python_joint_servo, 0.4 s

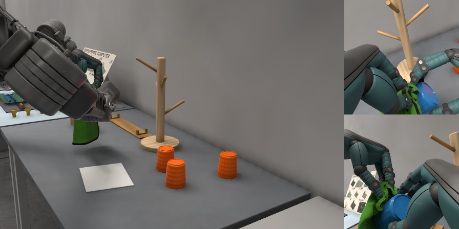R joints 36 54 -77 108 50 16 46, 449 -30 992, 4 88 -47, 82 23 52, 42, tips 15 16 124, 22 73 126, 3 74 126, -13 64 121. L joints 16 17 -38 124 12 -84 51, 455 5 1019, -1 -34 -94, -100 6 -1, 2, tips 16 -33 125, 22 -51 126, 4 -49 126, -12 -47 122. Torso joints 452. Base. Camera 7 -1094 1262, 55 79 -27, 82 -56 2
right.servo_j([0.626, 0.946, -1.352, 1.889, 0.865, 0.287, 0.802])
right.gripper.move(0.042)
right.move_thumb(0.015, 0.016, 0.124)
right.move_index(0.022, 0.073, 0.126)
right.move_middle(0.003, 0.074, 0.126)
right.move_ring(-0.013, 0.064, 0.121)
left.servo_j([0.276, 0.296, -0.668, 2.158, 0.208, -1.464, 0.886])
left.gripper.move(0.002)
left.move_thumb(0.016, -0.033, 0.125)
left.move_index(0.022, -0.051, 0.126)
left.move_middle(0.004, -0.049, 0.126)
left.move_ring(-0.012, -0.047, 0.122)
torso.move(0.452)
base.move(0.000, 0.000, 0.000)

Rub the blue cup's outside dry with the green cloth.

right.servo_j([0.848, 0.898, -1.579, 1.692, 0.440, 0.693, 0.851])
right.gripper.move(0.027)
right.move_thumb(0.017, 0.044, 0.117)
right.move_index(0.021, 0.056, 0.122)
right.move_middle(0.005, 0.063, 0.122)
right.move_ring(-0.012, 0.062, 0.121)
left.servo_j([0.276, 0.296, -0.668, 2.156, 0.207, -1.464, 0.886])
left.gripper.move(0.000)
left.move_thumb(0.021, -0.079, 0.099)
left.move_index(0.017, -0.022, 0.110)
left.move_middle(0.005, -0.034, 0.117)
